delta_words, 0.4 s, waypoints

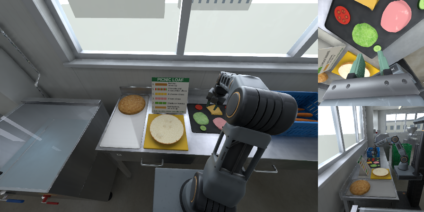R 334 480 469, -1 100 1, 77 1 -64, 35. Base. Camera 648, 0 72 70, 100 0 0

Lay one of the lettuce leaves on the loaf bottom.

R right 22 down 77 away 5 tipaway 0
